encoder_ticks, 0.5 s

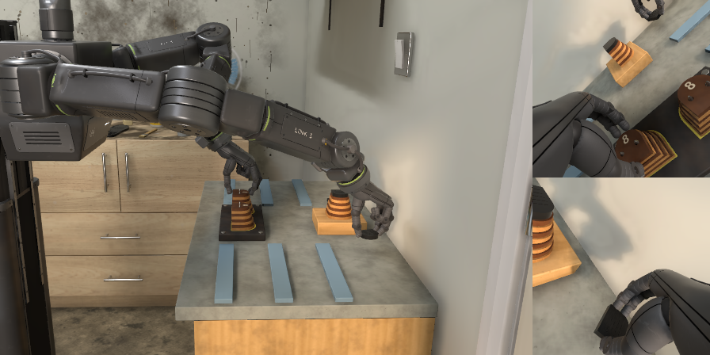R joints 91 26 -116 60 90 -33 21, 696 -157 48, 0 0 -100, 94 34 0, 31, tips 13 16 104, 20 59 105, 5 59 105, -8 33 49, -18 33 44. L joints 107 23 -124 127 48 -73 118, 435 48 70, -1 1 -100, -100 -2 1, 38, tips 13 -12 105, 20 -63 106, 5 -62 104, -8 -35 47, -18 -35 43. Torso joints 673. Base. Camera 439 -1103 423, 5 96 -27, 100 -4 2
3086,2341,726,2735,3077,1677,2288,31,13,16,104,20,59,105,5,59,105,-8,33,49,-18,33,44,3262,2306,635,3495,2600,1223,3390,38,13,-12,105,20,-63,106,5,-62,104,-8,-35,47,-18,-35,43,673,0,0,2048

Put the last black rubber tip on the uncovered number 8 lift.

3145,2470,749,3025,3109,1668,2108,16,14,28,102,19,53,104,5,52,103,-8,34,49,-18,34,44,3330,2435,592,3485,2623,1307,3273,55,13,-5,105,20,-73,106,5,-73,105,-8,-34,53,-18,-34,48,672,0,0,2048
